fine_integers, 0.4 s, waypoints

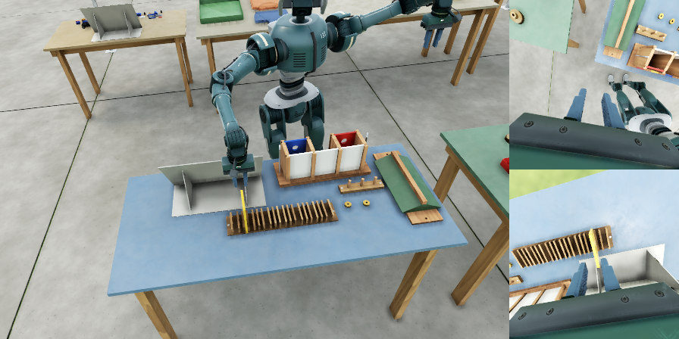R 518 -558 269, -1 0 -100, -34 -94 0, 26. L 431 380 529, 0 0 -100, -30 -95 -1, 30. Base. Camera 1364 -875 1203, -66 29 -69, 45 89 -5
51802,-55841,26899,-30932,5446,84,2553,43127,38005,52921,-30994,4793,-45,2951,0,0,0

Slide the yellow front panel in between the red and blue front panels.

51808,-55751,12364,-30974,5403,24,2553,43124,38012,52878,-30997,4790,-37,2951,11,-6,-2
